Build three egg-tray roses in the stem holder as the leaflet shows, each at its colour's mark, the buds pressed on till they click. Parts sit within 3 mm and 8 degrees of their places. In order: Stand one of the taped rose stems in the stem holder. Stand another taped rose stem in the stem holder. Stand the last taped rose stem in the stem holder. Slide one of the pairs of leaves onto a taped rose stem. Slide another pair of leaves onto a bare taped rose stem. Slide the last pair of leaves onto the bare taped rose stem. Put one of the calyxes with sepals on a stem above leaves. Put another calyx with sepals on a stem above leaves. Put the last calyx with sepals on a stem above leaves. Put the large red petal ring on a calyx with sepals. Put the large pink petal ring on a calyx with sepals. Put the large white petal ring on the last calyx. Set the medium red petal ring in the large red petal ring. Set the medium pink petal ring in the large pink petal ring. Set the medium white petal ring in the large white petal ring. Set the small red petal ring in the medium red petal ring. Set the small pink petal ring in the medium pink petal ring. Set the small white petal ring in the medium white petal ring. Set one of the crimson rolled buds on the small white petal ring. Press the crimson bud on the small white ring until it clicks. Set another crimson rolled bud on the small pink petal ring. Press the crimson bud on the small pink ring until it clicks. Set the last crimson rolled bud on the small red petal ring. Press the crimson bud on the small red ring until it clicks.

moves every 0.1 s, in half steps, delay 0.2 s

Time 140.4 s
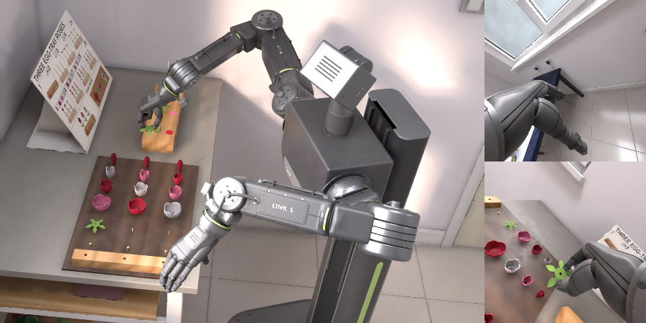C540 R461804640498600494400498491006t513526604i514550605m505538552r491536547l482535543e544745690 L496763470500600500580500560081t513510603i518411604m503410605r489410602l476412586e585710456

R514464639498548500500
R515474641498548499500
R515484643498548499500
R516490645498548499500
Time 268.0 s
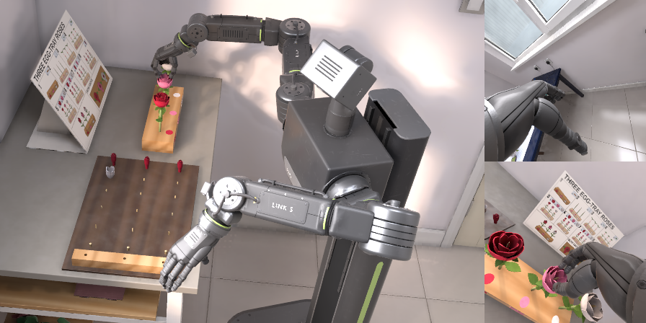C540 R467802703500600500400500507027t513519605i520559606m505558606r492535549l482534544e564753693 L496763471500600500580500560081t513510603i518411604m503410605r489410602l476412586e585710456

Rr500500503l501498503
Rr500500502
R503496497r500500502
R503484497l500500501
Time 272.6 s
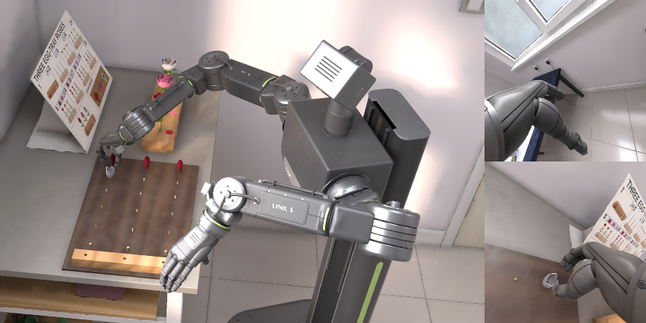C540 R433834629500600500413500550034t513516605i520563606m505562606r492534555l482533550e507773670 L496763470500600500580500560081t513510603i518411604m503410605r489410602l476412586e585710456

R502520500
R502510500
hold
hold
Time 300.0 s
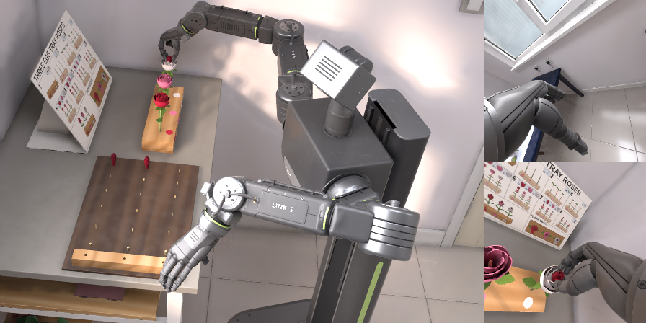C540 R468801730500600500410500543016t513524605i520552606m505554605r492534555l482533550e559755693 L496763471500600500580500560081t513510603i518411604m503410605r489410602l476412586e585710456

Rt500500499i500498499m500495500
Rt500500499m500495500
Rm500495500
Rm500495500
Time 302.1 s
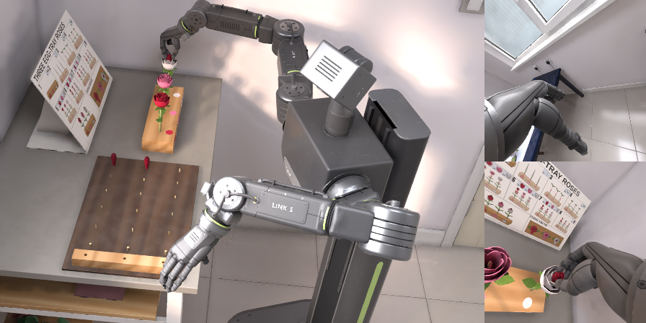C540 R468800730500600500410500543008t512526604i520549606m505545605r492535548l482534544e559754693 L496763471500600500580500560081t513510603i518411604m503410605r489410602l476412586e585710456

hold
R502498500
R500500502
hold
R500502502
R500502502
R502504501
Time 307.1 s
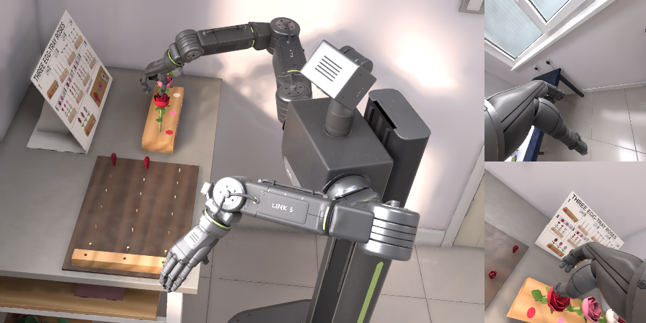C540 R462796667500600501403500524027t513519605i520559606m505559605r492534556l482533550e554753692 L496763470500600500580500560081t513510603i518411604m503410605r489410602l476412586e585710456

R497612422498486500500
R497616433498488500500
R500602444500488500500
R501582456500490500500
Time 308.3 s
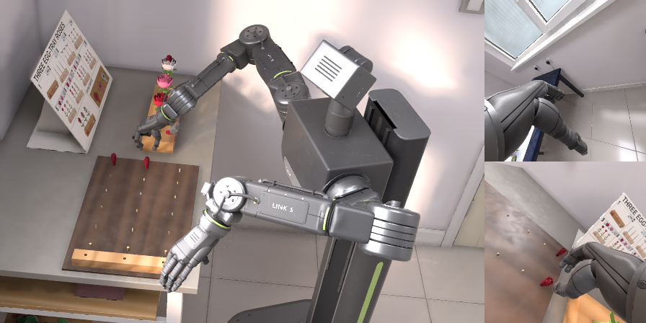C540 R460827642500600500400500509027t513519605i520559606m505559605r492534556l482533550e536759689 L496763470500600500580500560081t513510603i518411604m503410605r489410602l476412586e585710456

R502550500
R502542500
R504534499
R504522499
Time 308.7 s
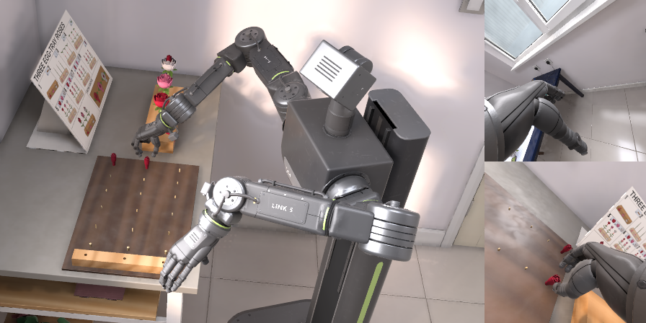C540 R459834642500600500400500510027t513519605i520559606m505559605r492534556l482533550e534761688 L496763470500600500580500560081t513510603i518411604m503410605r489410602l476412586e585710456

R502510500
hold
hold
hold
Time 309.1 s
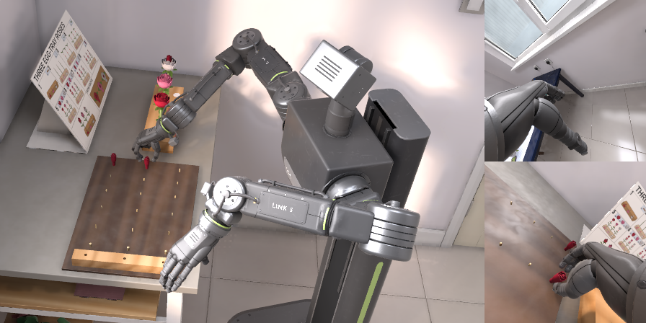C540 R459838642500600500400500509027t513519605i520559606m505559605r492534556l482533550e532762688 L496763470500600500580500560081t513510603i518411604m503410605r489410602l476412586e585710456

Rt500506500i500494500m500496500
R500498502
Ri499494500m500496501
Rt500505500i499494500m500496501
Rt500505500i500494500m500495500
Rt500505500i500494500m500494500
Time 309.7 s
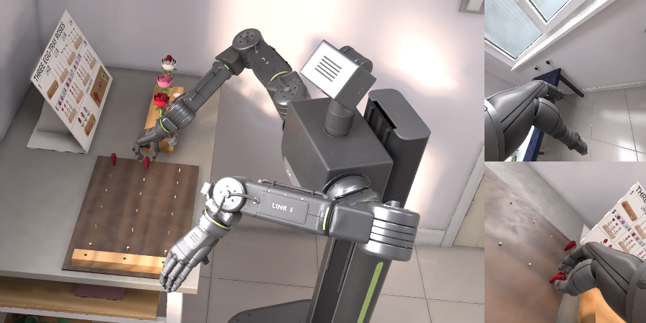C540 R459838642500600500400500509017t513525605i520553606m505556605r492534556l482533550e532762688 L496763470500600500580500560081t513510603i518411604m503410605r489410602l476412586e585710456

Rt500502500i500493500m500494500
Rt500503499i500497499m500498499
Rt501509497i499497498m500497498r500500499
Rt501516495i498495497m500495497r500500497l501500498
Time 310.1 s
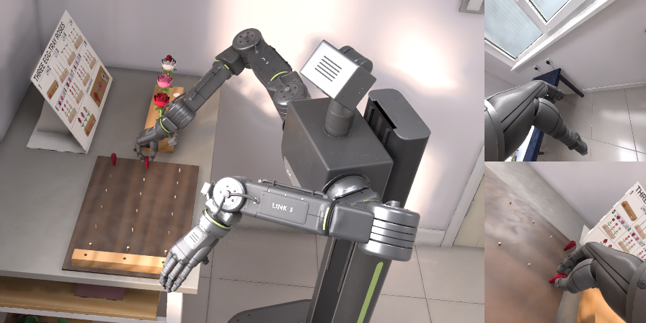C540 R459838642500600500400500509009t513527605i520547606m505551606r492534556l482533550e532762688 L496763470500600500580500560081t513510603i518411604m503410605r489410602l476412586e585710456

Rt502518493i498494496m500493496
Rt501514495i499494497m500493497l501500498
R502490500t501512496r500500498l501500498
R502474500r500500498
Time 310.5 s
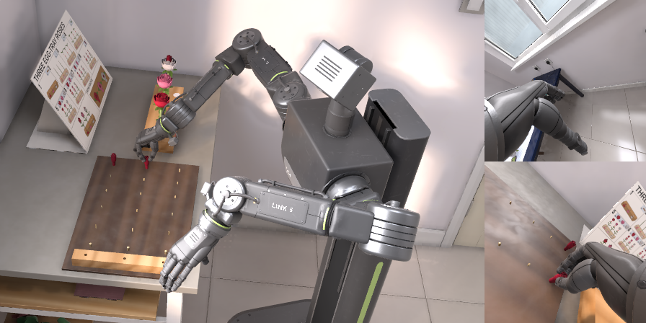C540 R459838642500600500400500509007t513530604i520547606m505552606r492534553l483533548e532762688 L496763470500600500580500560081t513510603i518411604m503410605r489410602l476412586e585710456

R502456500m500492496r500500498l500500498
R502444501
R504426509t501512496m500491496r500500498l500500498
R505404521
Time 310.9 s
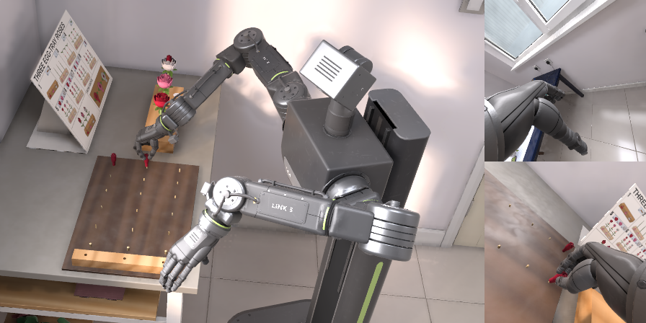C540 R459835642500600500400500510006t513530604i520546605m505552606r492534551l483533546e533761688 L496763470500600500580500560081t513510603i518411604m503410605r489410602l476412586e585710456

R507386537t501513495r500500498l500501498
R507374546t501514495m499491496r500501498e558476516
R507370552e555486513
R507370554l500501499
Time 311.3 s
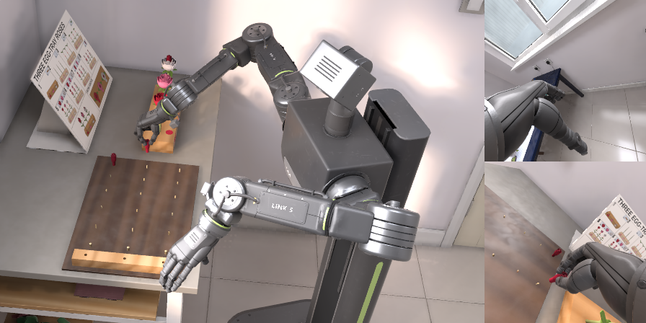C540 R459821645500600500400500510006t513530604i520546605m506552605r492533549l482533544e539757690 L496763470500600500580500560081t513510603i518411604m503410605r489410602l476412586e585710456

R510376564
R511388578
R514406596r499501499l500501500
R514430614
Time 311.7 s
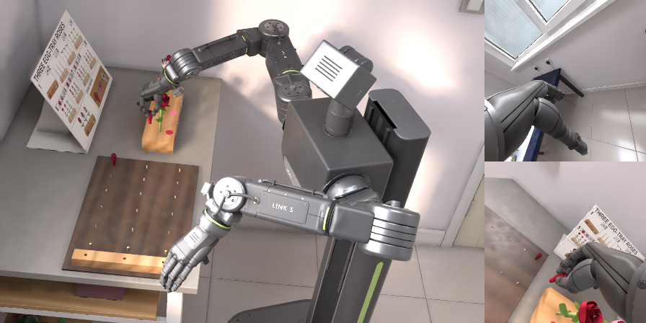C540 R460800654500600500400500510006t513530604i520546605m505552605r492534548l482534543e548755692 L496763470500600500580500560081t513510603i518411604m503410605r489410602l476412586e585710456

R518454628
R518476636
R518488638e537502501
R518496638e531506500
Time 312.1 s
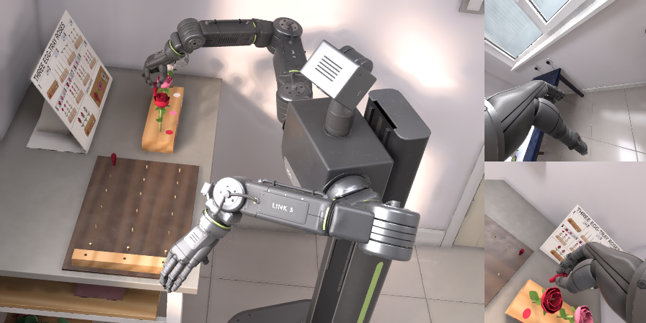C540 R463787671500600500400500509006t513530604i520546605m505552605r491535547l482535543e557753693 L496763470500600500580500560081t513510603i518411604m503410605r489410602l476412586e585710456

R518498628e516506500
R517500607e506504500
R513498575
R508498541
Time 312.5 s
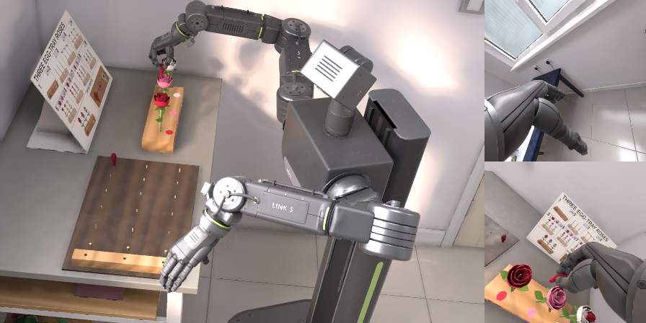C540 R466786694500600499400500509006t513530604i520546605m505552605r491535547l482535543e563753693 L496763470500600500580500560081t513510603i518411604m503410605r489410602l476412586e585710456

R504498516
R503498503
hold
hold
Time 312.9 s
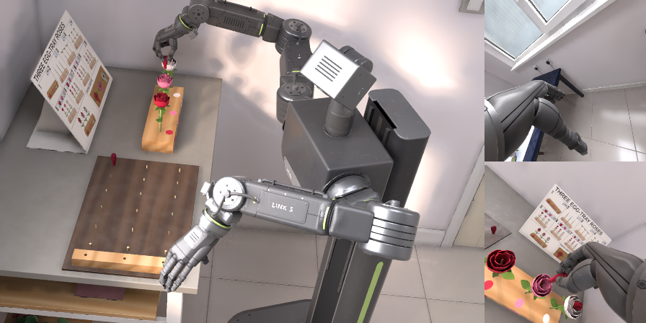C540 R467786703500600499400500509006t513530604i520546605m505552605r491535547l482535543e563754693 L496763471500600500580500560081t513510603i518411604m503410605r489410602l476412586e585710456

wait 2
R501510498
R501522498
R501532498
R504534499
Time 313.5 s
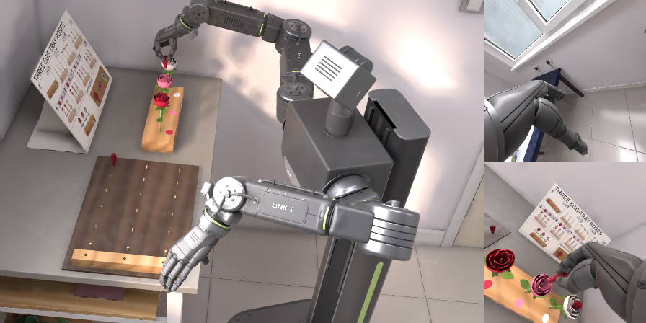C540 R467786704500600500400500510006t513530604i520546605m505552605r491535547l482535543e563754693 L496763471500600500580500560081t513510603i518411604m503410605r489410602l476412586e585710456

R504530499
R504526499
R501520498
R501516498
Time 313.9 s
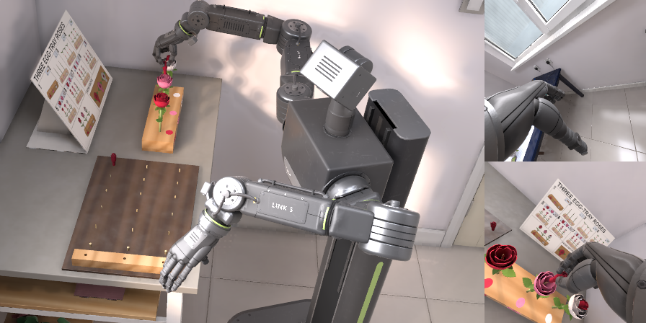C540 R467792703500600500400500510006t513530604i520546605m505552605r491535547l482535543e564754693 L496763471500600500580500560081t513510603i518411604m503410605r489410602l476412586e585710456

R502514500
R504514499
R504518499
R504520499
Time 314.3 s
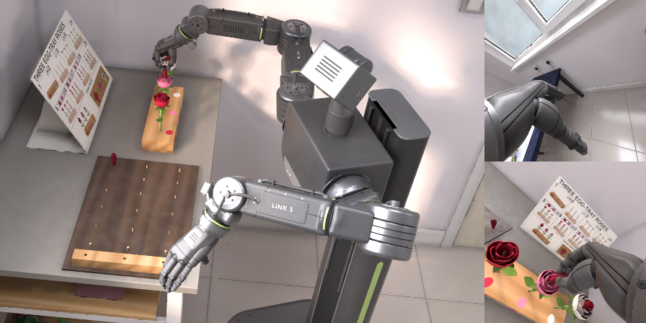C540 R467795703500600500400500509006t513530604i520546605m505552605r491535547l482535543e564754693 L496763470500600500580500560081t513510603i518411604m503410605r489410602l476412586e585710456

R504524499
R504522499
R502514500
hold
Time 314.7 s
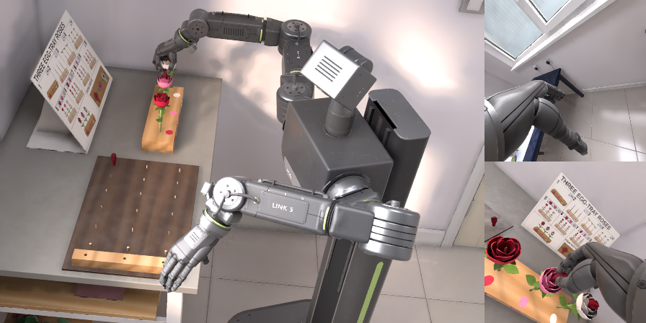C540 R467799703500600500400500510006t513530604i520546605m505552605r491535547l482535543e564754693 L496763470500600500580500560081t513510603i518411604m503410605r489410602l476412586e585710456

hold
hold
Rt500510497i499496499m500492497r500501500
Rt500503499i500499500m500497499
Rt500499500i500501500m500501500r500499500
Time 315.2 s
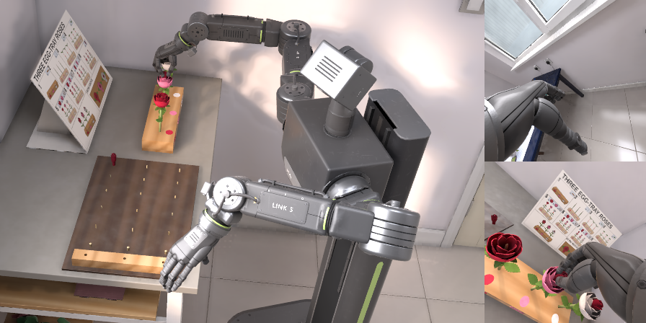C540 R467801703500600500400500510006t513530604i520546605m505552605r491535547l482535543e564754693 L496763470500600500580500560081t513510603i518411604m503410605r489410602l476412586e585710456

Rt500499500i500502500r500499500
Rt500499500i500502500m500502500
R503498497t500498500i500503500m500502500
Rt500494500i500508500m500506500r500500501l500499501
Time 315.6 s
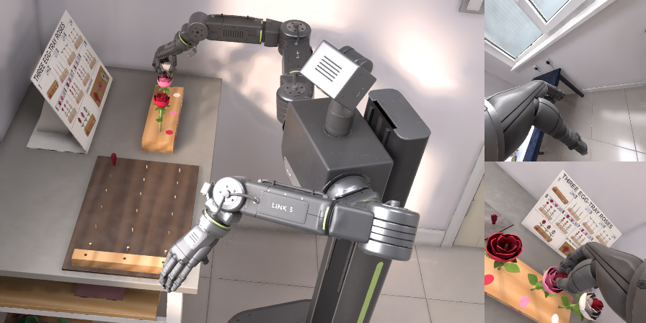C540 R467801703500600500400500510009t513528604i521547605m505553606r491535547l482535543e564754693 L496763470500600500580500560081t513510603i518411604m503410605r489410602l476412586e585710456

Rt500492500i500511500m500507500l500500502
Rm500504500r500499505l500499503
Ri499505500r500499504l501499505
Rm500499500
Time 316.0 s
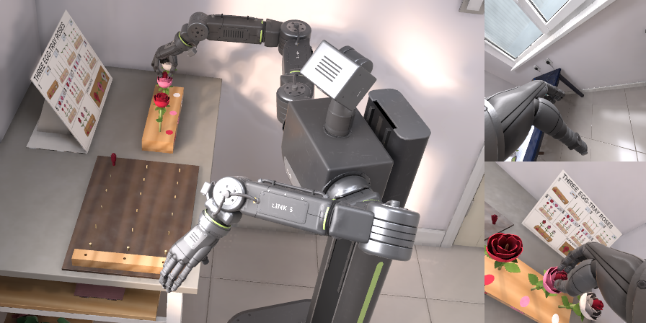C540 R467801703500600500400500510021t513523605i521554605m505559606r491535548l481535544e564754693 L496763470500600500580500560081t513510603i518411604m503410605r489410602l476412586e585710456

R502498500r500500502l500500502
Rl500500501
Rr500500502l500500501
hold
Rr500500502
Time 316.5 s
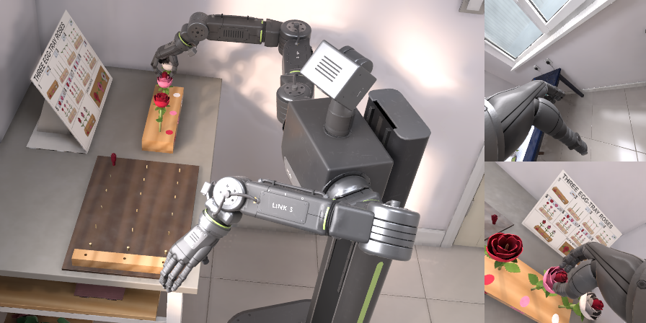C540 R467801703500600500400500510027t513520604i520559605m505559606r491534553l482534549e564754693 L496763470500600500580500560081t513510603i518411604m503410605r489410602l476412586e585710456

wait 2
R504488499l500499501
R502478500
R504470499
R502470500
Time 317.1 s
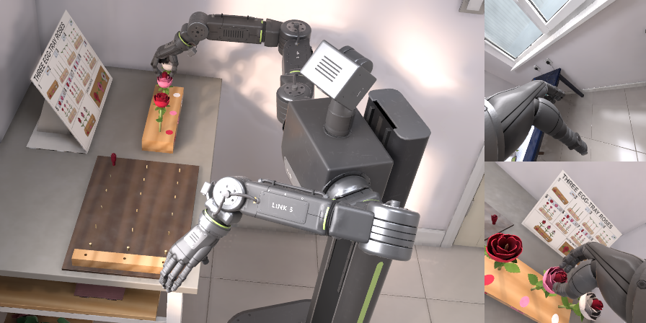C540 R467800703500600500400500510027t513520604i520559605m505559606r491534555l482533550e564754693 L496763470500600500580500560081t513510603i518411604m503410605r489410602l476412586e585710456

R492476500
R482484501
R474494502
R474500502
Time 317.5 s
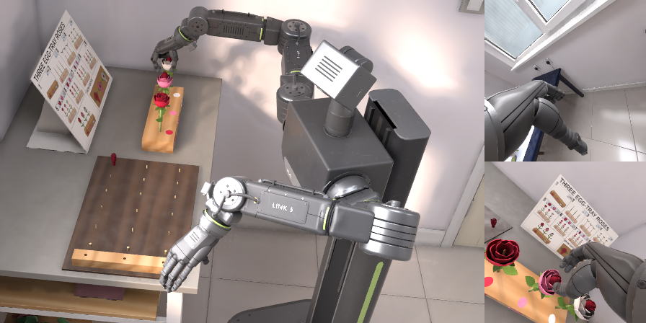C540 R466796703500600500400500510027t513520604i520559605m505559606r491534555l482533550e564754693 L496763470500600500580500560081t513510603i518411604m503410605r489410602l476412586e585710456

R482506502
R492508500
R500512500
R502512500
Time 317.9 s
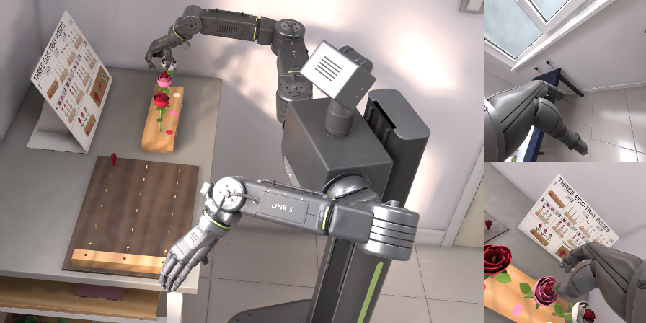C540 R462796704500600500400500510027t513520604i520559605m505559606r491534555l482533550e559754693 L496763471500600500580500560081t513510603i518411604m503410605r489410602l476412586e585710456

R502512500
R502512500
R502514500
R502516500
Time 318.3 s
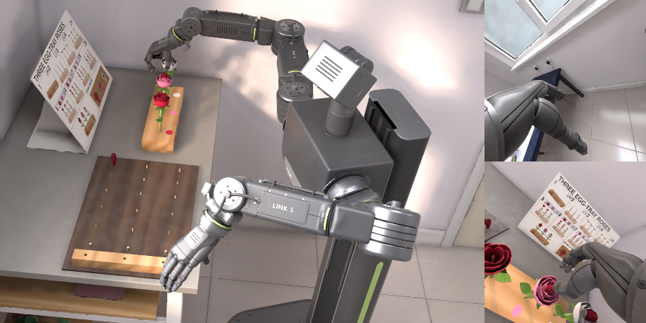C540 R462798704500600500400500510026t513520604i520559605m505559606r491534555l482533550e559754693 L496763470500600500580500560081t513510603i518411604m503410605r489410602l476412586e585710456

R500518502
R500520502
Rt500498501
hold
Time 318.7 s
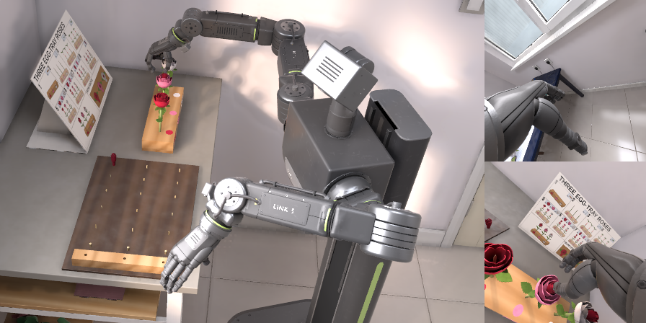C540 R462798704500600500400500510026t513521604i520559605m505559606r491534555l482533550e559754693 L496763470500600500580500560081t513510603i518411604m503410605r489410602l476412586e585710456

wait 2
R499512504t500497502
R499506504t500496502
R499500504
R499496504
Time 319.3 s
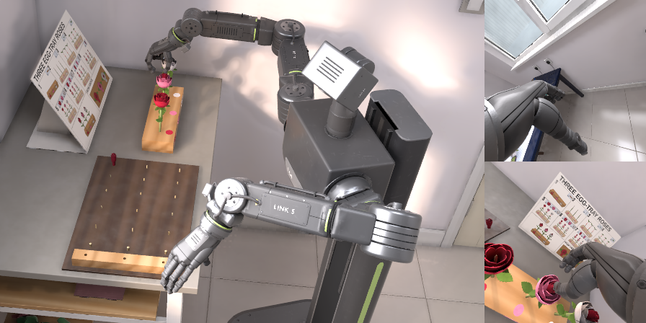C540 R462798703500600500400500510026t513521604i520559605m505559606r491534555l482533550e558754693 L496763470500600500580500560081t513510603i518411604m503410605r489410602l476412586e585710456

R500490502
R504486499
R514484497t500501499e513506501
R524488496t500502499
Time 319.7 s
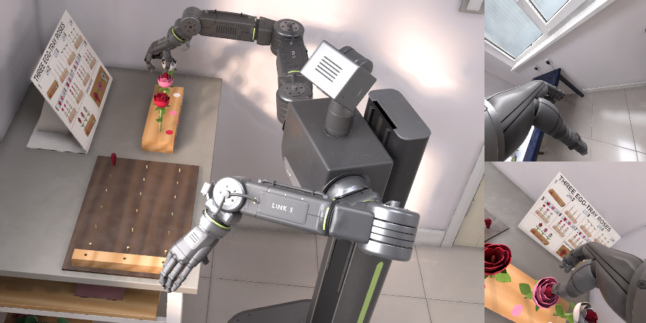C540 R462798704501600500400501510030t512517606i520559605m505559606r491534555l482533550e558754693 L496763470500600500580500560081t513510603i518411604m503410605r489410602l476412586e585710456

R530494497t500502499
R531500498
R522510498
R514520499
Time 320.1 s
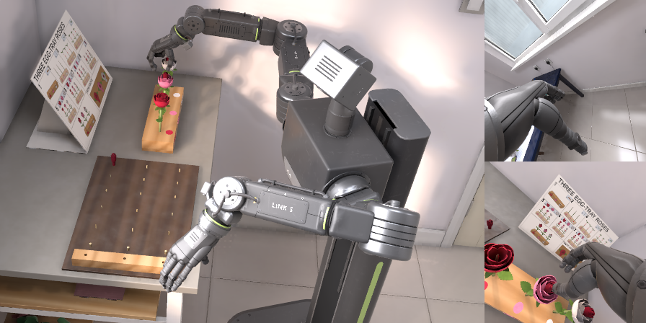C540 R464796704500600500400500510028t513519605i520559605m505559606r491534555l482533550e561755693 L496763470500600500580500560081t513510603i518411604m503410605r489410602l476412586e585710456

R508526498
R504526499
R504520499
hold
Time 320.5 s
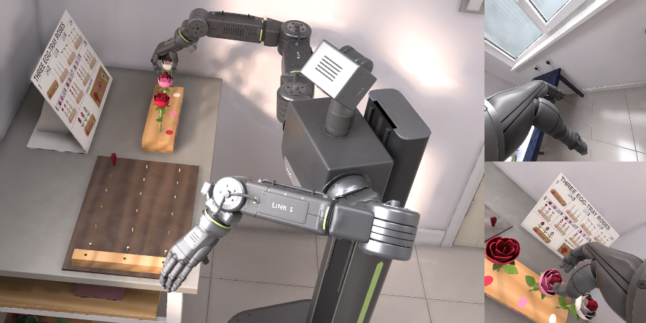C540 R467798704500600500400500510027t513519605i520559605m505559606r491534555l482533550e564755693 L496763470500600500580500560081t513510603i518411604m503410605r489410602l476412586e585710456

hold
hold
hold
Rt500505500i500495500m500494500l501500500
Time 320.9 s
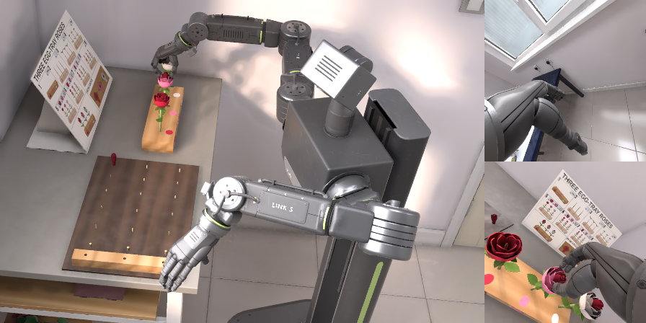C540 R467801704500600500400500510027t513519605i520559605m505559606r491534555l482533550e564755693 L496763470500600500580500560081t513510603i518411604m503410605r489410602l476412586e585710456

hold
Rt500505500i500495500m500494500
Rt500505500i500495500m500494500
Rt500505500i500495500m500494500
Rt500505500i500495500m500494500
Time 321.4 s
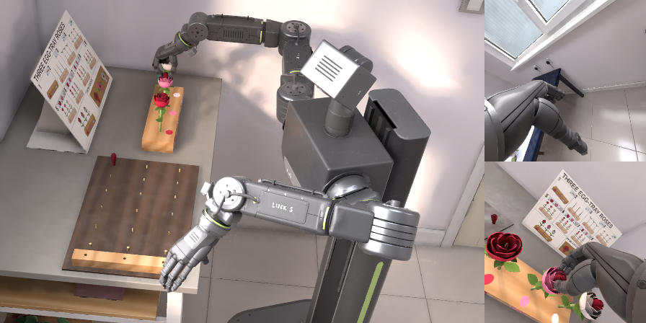C540 R467801704500600500400500510016t513524605i520554605m505553606r491534555l482533550e564755693 L496763471500600500580500560081t513510603i518411604m503410605r489410602l476412586e585710456

Rt500500499i500495500m500499499
Ri500494500
Ri500494500
Rt500507499i500499499m500496499
